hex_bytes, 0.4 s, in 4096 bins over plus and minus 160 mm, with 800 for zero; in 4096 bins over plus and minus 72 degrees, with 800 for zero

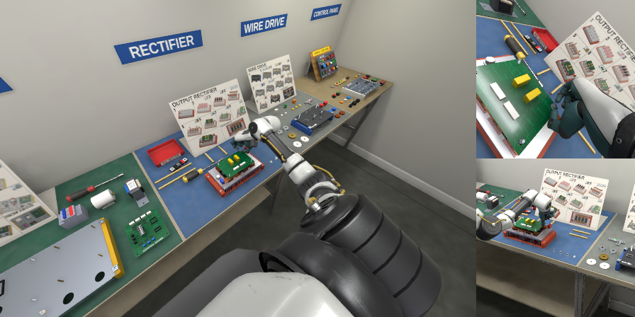R 11 614 599, -6 100 3, -89 -7 45, 7, tips 17 31 106, 18 63 108, 6 43 74, -10 41 66, -21 40 59. Base. Head -39 48. Camera 698, 0 75 67, 100 0 0

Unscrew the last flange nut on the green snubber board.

7FE7E67FC7FB7AFBF7EEC800800800800800800800800800800800800800800800800800800800800
